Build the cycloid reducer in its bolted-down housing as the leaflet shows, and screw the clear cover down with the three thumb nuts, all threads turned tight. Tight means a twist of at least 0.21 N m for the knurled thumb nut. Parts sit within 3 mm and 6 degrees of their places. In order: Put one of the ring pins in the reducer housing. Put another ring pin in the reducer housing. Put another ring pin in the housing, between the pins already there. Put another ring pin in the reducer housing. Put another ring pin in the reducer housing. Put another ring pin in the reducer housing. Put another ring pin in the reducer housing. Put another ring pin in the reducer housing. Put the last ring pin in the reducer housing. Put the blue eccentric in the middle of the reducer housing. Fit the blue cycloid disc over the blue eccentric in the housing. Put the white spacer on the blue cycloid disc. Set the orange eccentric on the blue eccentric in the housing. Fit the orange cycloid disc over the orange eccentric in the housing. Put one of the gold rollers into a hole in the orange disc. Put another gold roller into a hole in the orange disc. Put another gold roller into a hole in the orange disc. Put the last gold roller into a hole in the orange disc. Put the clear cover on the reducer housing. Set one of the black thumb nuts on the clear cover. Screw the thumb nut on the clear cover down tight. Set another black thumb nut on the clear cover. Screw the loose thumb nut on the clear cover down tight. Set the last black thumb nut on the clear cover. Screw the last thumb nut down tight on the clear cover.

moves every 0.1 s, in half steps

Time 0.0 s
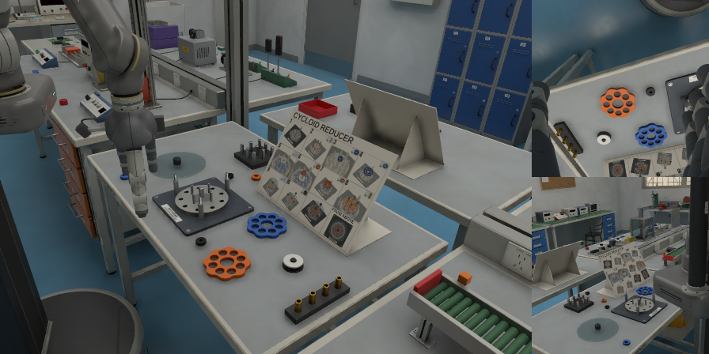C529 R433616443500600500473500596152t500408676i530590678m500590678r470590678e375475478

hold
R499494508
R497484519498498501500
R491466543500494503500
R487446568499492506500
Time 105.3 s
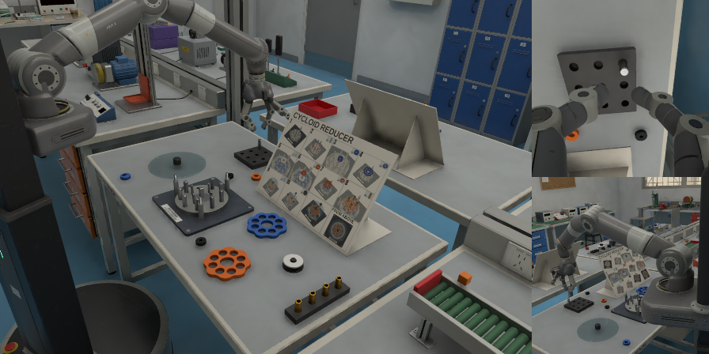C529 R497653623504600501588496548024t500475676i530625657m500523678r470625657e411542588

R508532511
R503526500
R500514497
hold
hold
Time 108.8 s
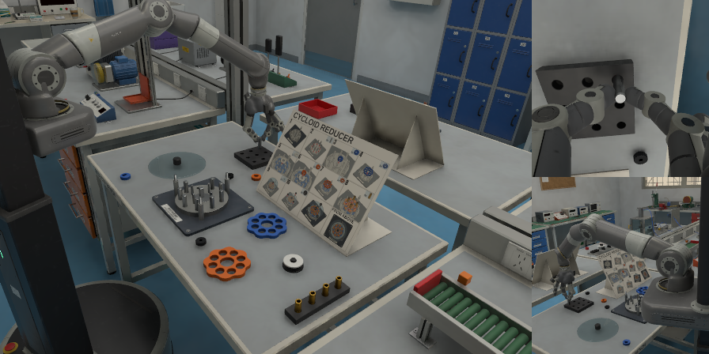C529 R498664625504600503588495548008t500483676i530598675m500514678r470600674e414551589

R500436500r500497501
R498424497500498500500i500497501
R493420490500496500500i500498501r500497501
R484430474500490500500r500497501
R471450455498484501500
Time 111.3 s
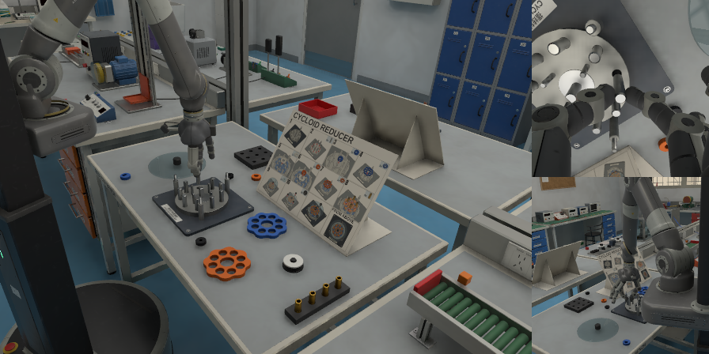C529 R448659543500600505506495600008t500483676i530594676m500514678r470595676e403501539

R500512500
hold
hold
hold
R499502498502500499500
R498504497503500500500
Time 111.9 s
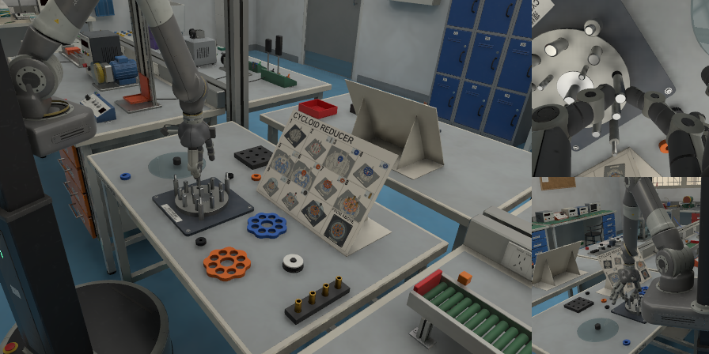C529 R448660543500600506506494600008t500483676i530594676m500514678r470595676e405502539

R499506498503500500500
R500508500
R500510500
R500508500
R500508500
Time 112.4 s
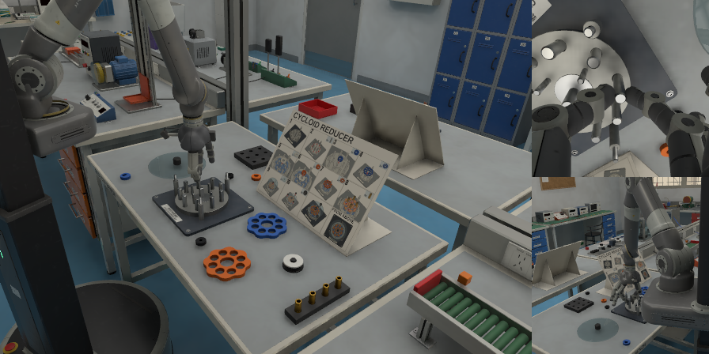C529 R448663543500600507506493600008t500483676i530594676m500514678r470595676e407503537

R500508500
R500510500
R500508500
R500508500
R500508500t500509497m500486495
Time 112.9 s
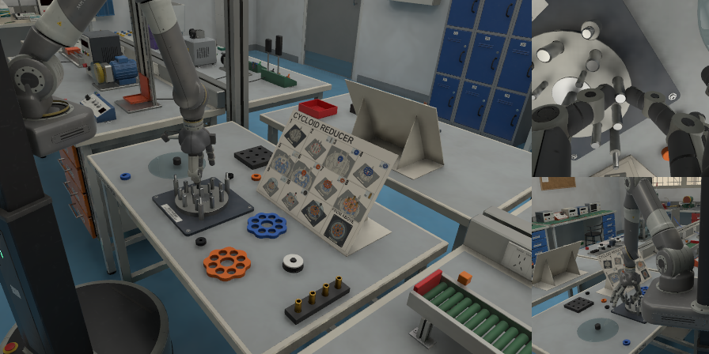C529 R448665543500600507506493600008t500483676i530594676m500514678r470595676e409505537

Rt500503499m500495498
R498502501t500499500m500501500
Rt500498500m500502500
Rt500497500m500503500
Rt500496500m500503500
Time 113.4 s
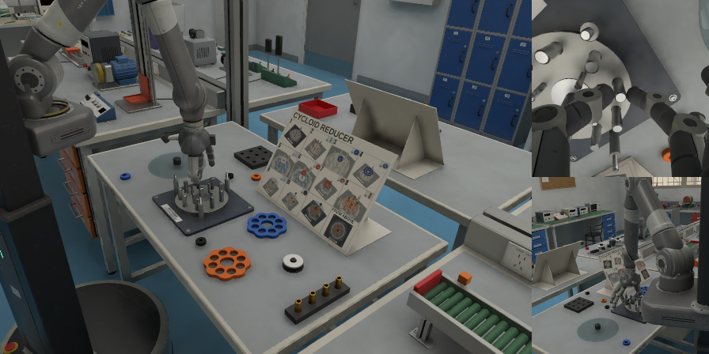C529 R448666543500600507506493600014t500480676i530594676m500517678r470595676e410506537

Rt500496500i500515492m500504500r500514493
Ri500520489r500520489
Ri500523485r500522486
Ri500516489r500515489
Ri500511491r500510492
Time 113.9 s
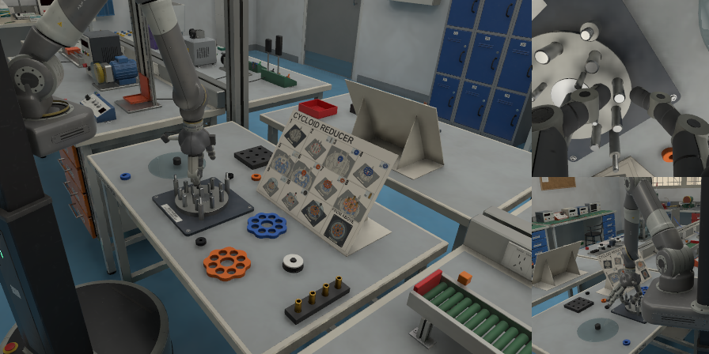C529 R448666543500600507506493600021t500477676i530620661m500521679r470619662e410505537

Ri500506495r500506495
Ri500503497r500504497
hold
Ri500501499r500501499
hold
R500492500
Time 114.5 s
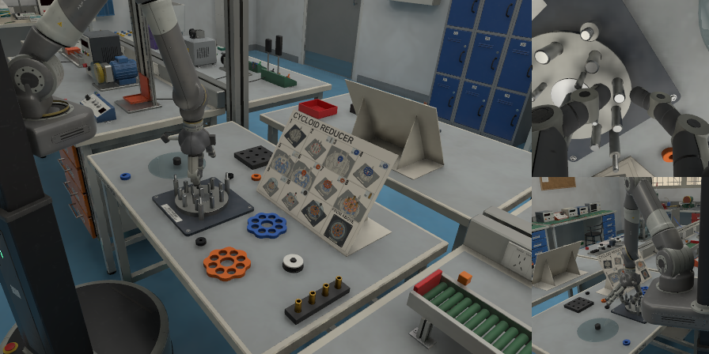C529 R448666543500600507506493600021t500477676i530624657m500521679r470623659e410505537

R500484500r500503497
R499470498e475482510
R500456500
R500446500
R502442499
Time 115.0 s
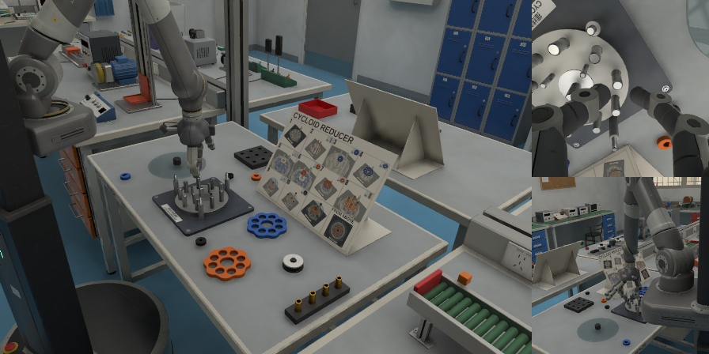C529 R447656543500600507506493600021t500477676i530624657m500521679r470622659e402500538

R500444500
R500452500
R500468500
R500480500
R500490500
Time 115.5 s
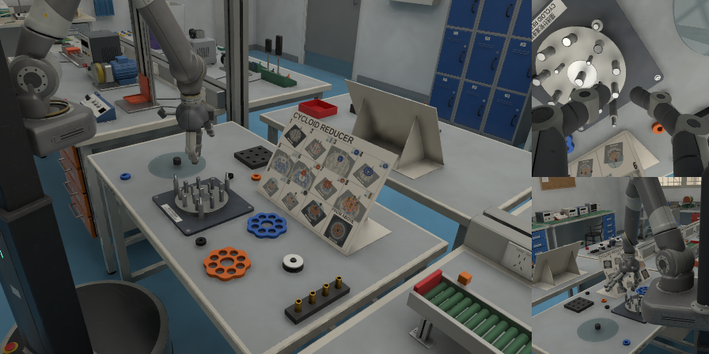C529 R447645543500600507506493600021t500477676i530624657m500521679r470622659e392494538

hold
hold
hold
B500500503
B500500512
B500500524
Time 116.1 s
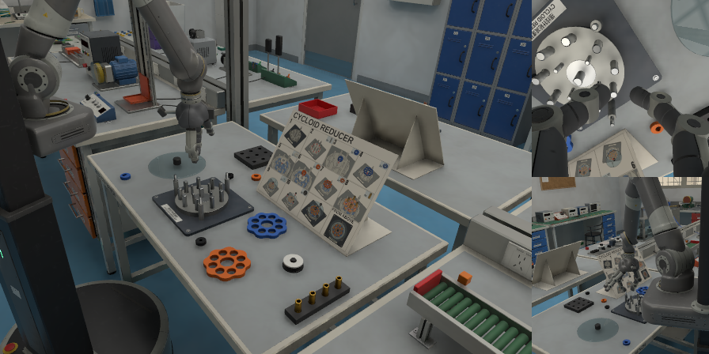C529 R447645544500600507504493600021t500477676i530624657m500521679r470622659e392494538

B500500536
R500500503 B500500546
B500500556
B500500564
B500500570
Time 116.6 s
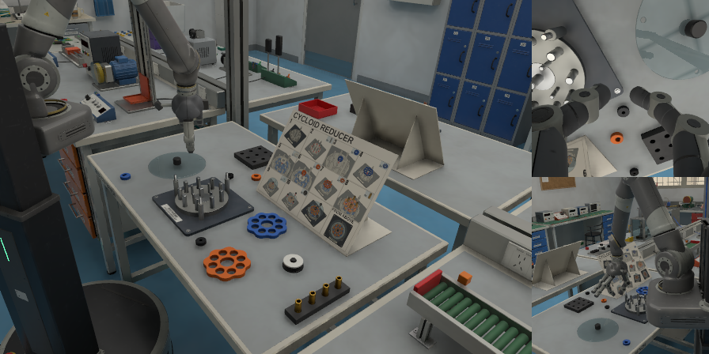C529 R439645564499600507486493599021t500477676i530624657m500521679r470622659e386494548

R498500501 B500500574
B500500576
B500500576
B500500573
B500500569
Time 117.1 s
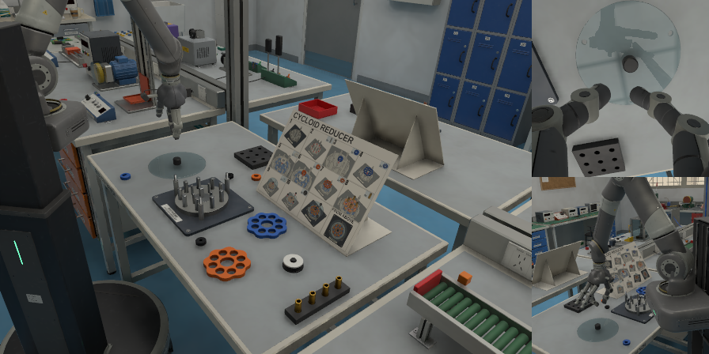C529 R420645590497600506459493591021t500477676i530624657m500521679r470622659e374494560

B500500563
B500500555
R502500499 B500500545
B500500534
B500500523
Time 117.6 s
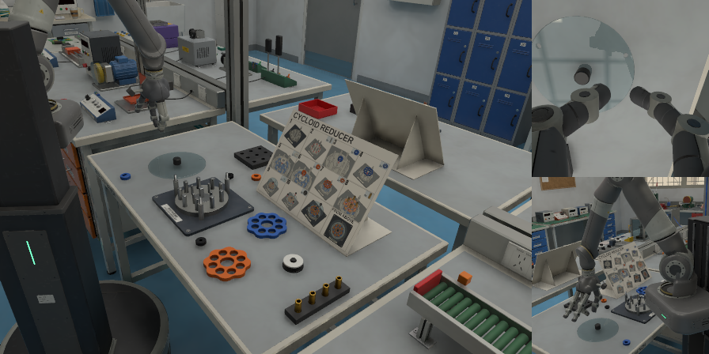C529 R403645604496600505442493581021t500477676i530624657m500521679r470622659e364494566

R502500499 B500500511
B496500504
B486500505
R500498497 B475500511
B465499516
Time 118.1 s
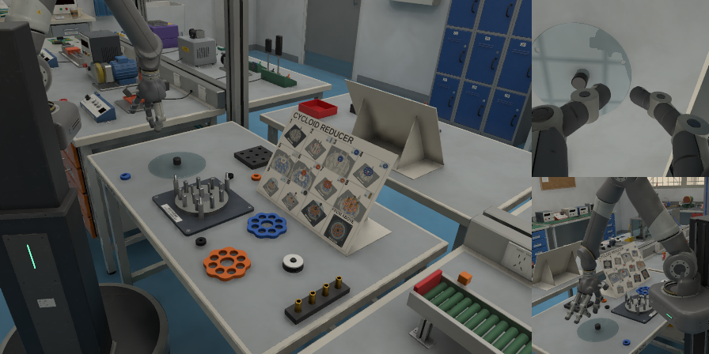C529 R401645601495600505439493579021t500477676i530624657m500521679r470622659e363494561

B455499521
B447499524
B441499527
B437498529
B435498530
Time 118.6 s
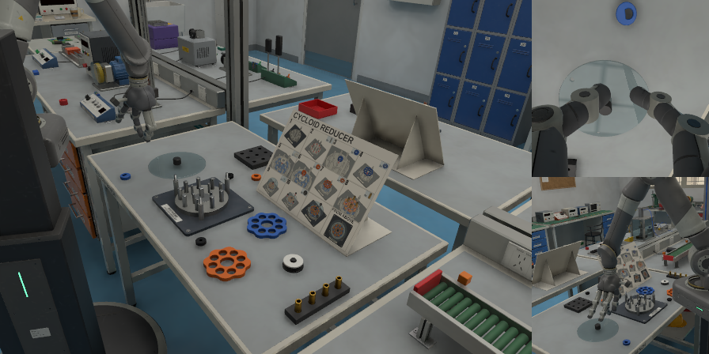C529 R396645577495600505431493572021t500477676i530624657m500521679r470622659e362494534

R498500501 B435498530
R500500500 B437498529
B441498527
B447499523
B455499519
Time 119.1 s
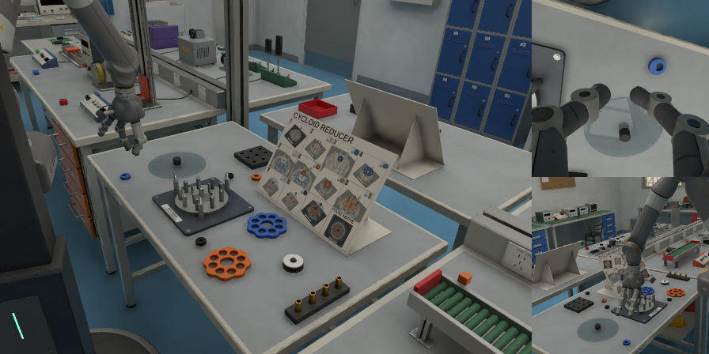C529 R394645550494600504424493565021t500477676i530624657m500521679r470622659e365494503

B464499517
B475500512
B486500505
B496500500
B500500493
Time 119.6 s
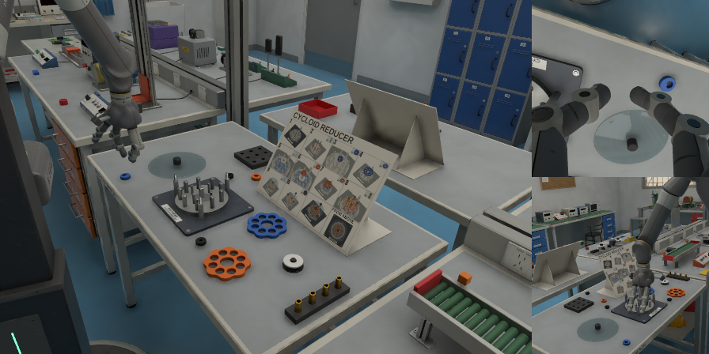C529 R394645540494600504422493562021t500477676i530624657m500521679r470622659e367494492

B501500482
B501500471
R503500498 B500500460
R503500500 B500500451
B500500443
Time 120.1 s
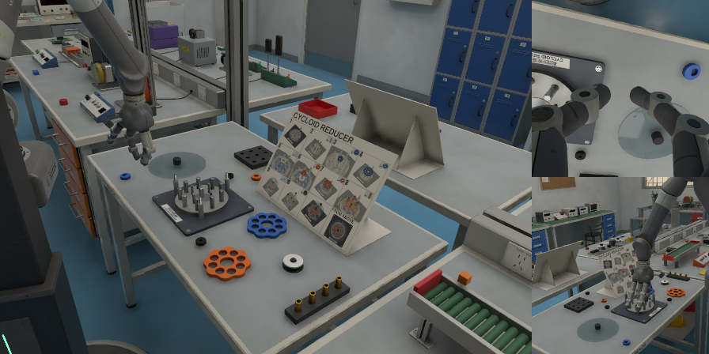C529 R407645535495600505430493571021t500477676i530624657m500521679r470622659e374494491

R502500499 B500500437
B500500431
B500500426
B500500422
B500500421
